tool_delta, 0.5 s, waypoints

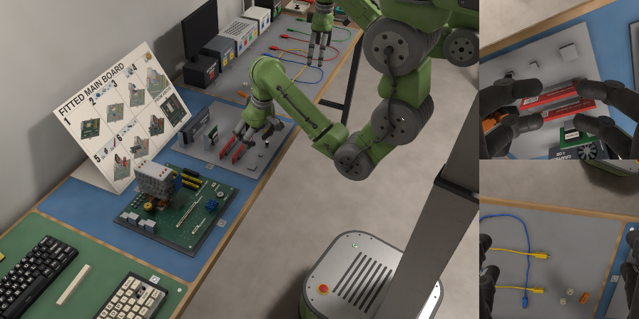R 264 746 1322, 0 100 0, -32 0 -95, 126, tips 18 -74 147, 18 74 147, -18 74 147, -18 -74 147. L 29 826 954, -12 99 12, -77 -1 -64, 28, tips 18 22 130, 18 -22 130, -18 -22 130, -18 22 131. Base. Camera 930, -1 69 72, 100 2 0

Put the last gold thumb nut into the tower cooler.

R500499500500500500500 L455366577491492448501t500501500i500500500m500500500r500501500 B500500500
